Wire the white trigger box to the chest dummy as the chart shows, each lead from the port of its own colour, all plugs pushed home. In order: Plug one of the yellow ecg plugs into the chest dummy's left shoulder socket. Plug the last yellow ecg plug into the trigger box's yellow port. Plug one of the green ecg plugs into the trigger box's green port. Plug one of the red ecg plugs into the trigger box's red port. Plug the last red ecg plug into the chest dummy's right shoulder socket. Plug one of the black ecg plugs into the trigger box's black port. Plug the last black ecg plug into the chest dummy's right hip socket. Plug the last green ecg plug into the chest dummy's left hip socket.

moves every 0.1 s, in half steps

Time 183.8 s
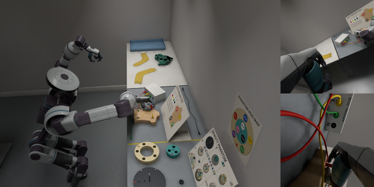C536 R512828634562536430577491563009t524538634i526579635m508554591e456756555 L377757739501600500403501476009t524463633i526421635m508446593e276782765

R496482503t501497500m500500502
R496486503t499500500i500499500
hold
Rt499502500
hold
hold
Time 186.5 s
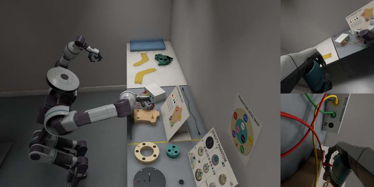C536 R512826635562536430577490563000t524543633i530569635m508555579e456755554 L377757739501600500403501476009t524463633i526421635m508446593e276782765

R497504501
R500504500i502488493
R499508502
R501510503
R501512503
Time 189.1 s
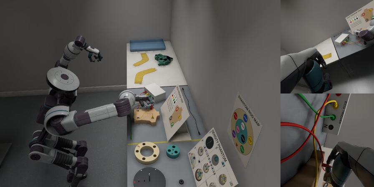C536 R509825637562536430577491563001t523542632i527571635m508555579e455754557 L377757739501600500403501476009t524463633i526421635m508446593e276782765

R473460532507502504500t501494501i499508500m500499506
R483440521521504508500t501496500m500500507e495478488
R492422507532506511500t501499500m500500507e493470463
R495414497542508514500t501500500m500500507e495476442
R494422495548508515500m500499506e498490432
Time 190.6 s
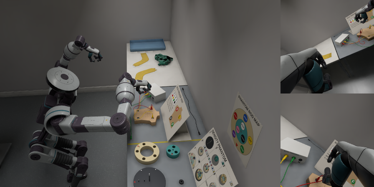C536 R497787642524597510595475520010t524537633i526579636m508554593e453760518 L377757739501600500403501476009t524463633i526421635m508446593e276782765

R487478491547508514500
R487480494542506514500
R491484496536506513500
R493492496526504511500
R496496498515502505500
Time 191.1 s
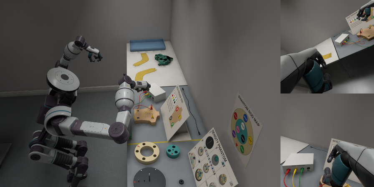C536 R494782642514590542598482505010t524537633i526579636m508554593e451770507 L377757739501600500403501476009t524463633i526421635m508446593e277783765

hold
hold
hold
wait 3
B501501500
B502504500
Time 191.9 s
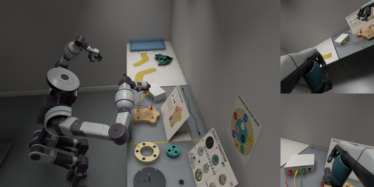C536 R494781642514589544598482505010t524537633i526579636m508554593e451771506 L377757739501600500403501476009t524463633i526421635m508446593e277783765

B505508500
B507513501
B510517501
B512521501
B514525501
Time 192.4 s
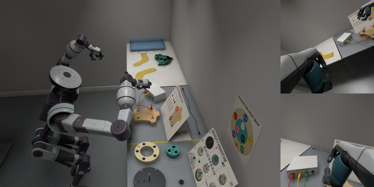C536 R496781652514589544598482505010t524537633i526579636m508554593e453771515 L380757749501600500403501476009t524463633i526421635m508446593e279783774

B516528501
B518531502
B519533502
B520535502
B521537501
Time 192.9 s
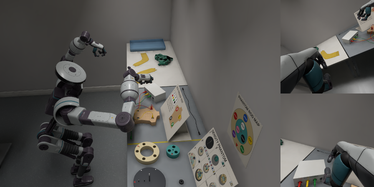C536 R502781673513589544598482506010t524537633i526579636m508554593e459771535 L384757769501600500403501475009t524463633i526421635m508446593e283783792

B522538502
B522538502
B521538502
B521537501
B521536502
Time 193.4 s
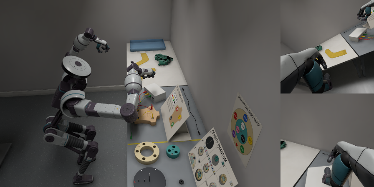C536 R507781697513589544598482506010t524537633i526579636m508554593e466771558 L390757793501600500403501475009t524463633i526421635m508446593e288783815

B520534502
B518532502
B517530501
B515527501
B513523501
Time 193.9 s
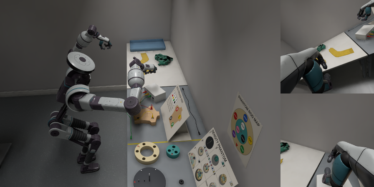C536 R512781716513589544598483507010t524537633i526579636m508554593e472771578 L394757812501600500403501474009t524463633i526421635m508446593e292783834

B511519501
B509515501
B507511500
B504507500
hold
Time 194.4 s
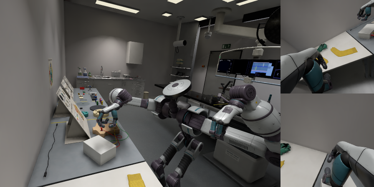C513 R458606450505589454411483457010t524537633i526579636m508554593e444595592 L603582406500600500580501560009t524463633i526421635m508446593e705607422

hold
hold
hold
hold
hold
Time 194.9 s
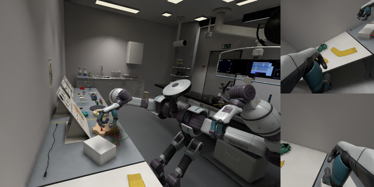C513 R458606451505589454411483457010t524537633i526579636m508554593e444595592 L603581406500600499580501560009t524463633i526421635m508446593e706607422

hold
hold
R496500498
R474504486501502499500
R448510472502502496500
R423516459502504493500e500510476
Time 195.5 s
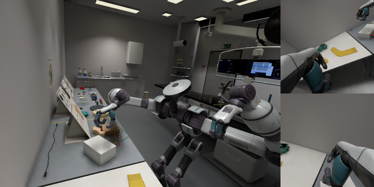C513 R452606448506589455411484458010t524537633i526579636m508554593e444596590 L603581407499600499580501560009t524463633i526421635m508446593e706607422

R405522451503504492500e502506466
R396526451505504493500e502512460
R393530451503506494500e503512459
R393538454502506493500e504518453
R395540458500506494500e505518458
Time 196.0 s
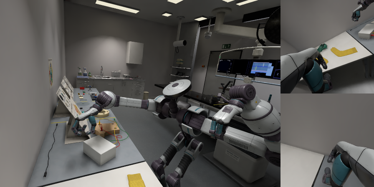C513 R425614435511590458408493461010t524537633i526579636m508554593e445599579 L603581406500600499580501560009t524463633i526421635m508446593e705607422

R400550464502506496500e506522459
R410550468500504497500e506522459
R422552476500504497500e506524468
R430552482e504522469
R437554487500504500500e504520472
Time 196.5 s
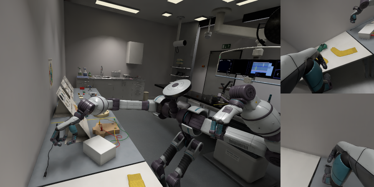C513 R402628427514591460407498463010t524537633i526579636m508554593e447604568 L603581406500600499580501560009t524463633i526421635m508446593e706607422

R440556490500504500500
R444562494499502499500
R446566497499502499500
R450568502500502500500
R457568503
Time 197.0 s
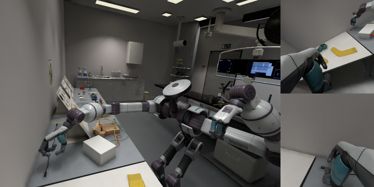C513 R387645426515591460406500465010t524537633i526579636m508554593e448612562 L603581406500600499580501560009t524463633i526421635m508446593e705607422

R466558507e502522496
R476546506
R488524505
R497510503
R500500500
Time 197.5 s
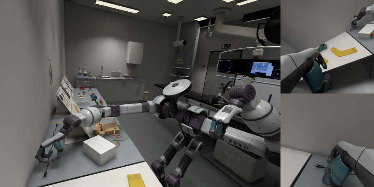C513 R382655427514591460406500465010t524537633i526579636m508554593e449616562 L603581406500600499580501560009t524463633i526421635m508446593e706607422

hold
hold
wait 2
R501516483
R500530467499500499500
R501540459
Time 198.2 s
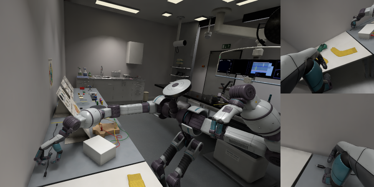C513 R382658424515590460406500465010t524537633i526579636m508554593e450618558 L603581407500600499580501560009t524463633i526421635m508446593e706607422

R499538463499502499500
R501532475
R502526487499500501500
R502524496
R502524496
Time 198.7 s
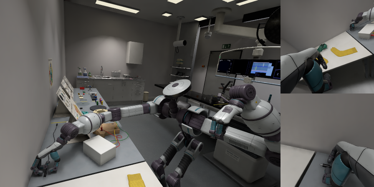C513 R382666418515590459406500465010t524537633i526579636m508554593e453622551 L603581407500600499580501560009t524463633i526421635m508446593e706607422

R500514497
hold
Rt500500501
hold
Rt499501501i500498500
Rt500504501i501495500
hold
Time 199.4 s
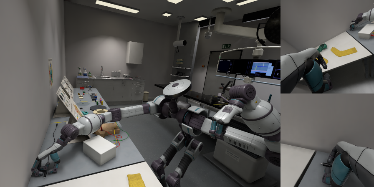C513 R382667418515590459406500465007t524538633i526577635m508554593e453623551 L603581407499600499580501560009t524463633i526421635m508446593e706607422

R499506499i501495500
Rt499503500i500495500
Ri500495500
Rt499503500i500495500
Rt499504500i500499500
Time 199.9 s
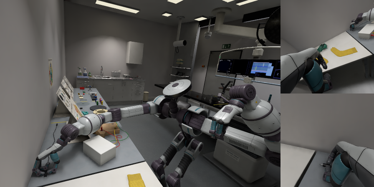C513 R382667418515590459406500465000t525542633i527570636m508554593e453623551 L603581407499600499580501560009t524463633i526421635m508446593e706607422

Rt499500500i500499499
Rt500502499i501497498m500500498
Rt500504498i501494497m500499496
R500500500i501495497
R500492500t500505498i501495498m500500496
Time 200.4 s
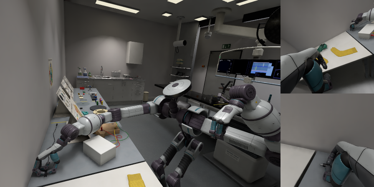C513 R382667418515590459406500465000t525543633i527569635m509553589e453623551 L603581406499600499580501560009t524463633i526421635m508446593e706607422

R501484501m500500496e496486504
R504478502t500503499i500498499m500500496
R508474503t500502499i500498499m500500496
R510472505m500501497
R508472506m500501499
